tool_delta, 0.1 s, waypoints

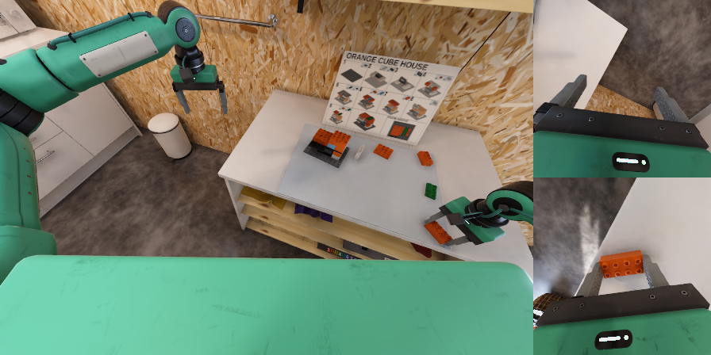R 535 547 175, 0 100 0, -35 -1 94, 63. L -192 339 497, 0 100 0, -100 0 1, 110. Base. Camera 574, 0 82 57, 100 0 0

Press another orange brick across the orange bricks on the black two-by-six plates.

R500500487501500500490 L500501500500500500500 B500501500
